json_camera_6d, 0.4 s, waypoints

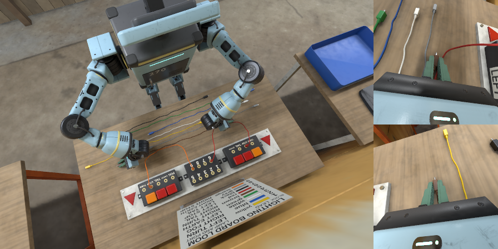R -371 223 992, -71 49 51, -38 -87 30, 11. L 266 -26 1073, 71 -5 70, 38 87 -32, 11. Base. Camera 1885, 0 -32 -95
{"right": {"position": [-0.371, 0.223, 0.992], "rotation": [-0.591, -0.019, -0.807, -0.382, -0.874, 0.300], "gripper": 0.011}, "left": {"position": [0.266, -0.026, 1.073], "rotation": [0.590, -0.489, -0.643, 0.376, 0.870, -0.317], "gripper": 0.011}, "base": [0.000, 0.000, 0.000]}

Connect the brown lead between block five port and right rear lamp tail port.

{"right": {"position": [-0.365, 0.204, 0.936], "rotation": [-0.710, 0.009, -0.704, -0.379, -0.847, 0.372], "gripper": 0.000}, "left": {"position": [0.245, -0.036, 1.013], "rotation": [0.670, -0.538, -0.512, 0.380, 0.840, -0.388], "gripper": 0.000}, "base": [0.000, 0.000, 0.000]}
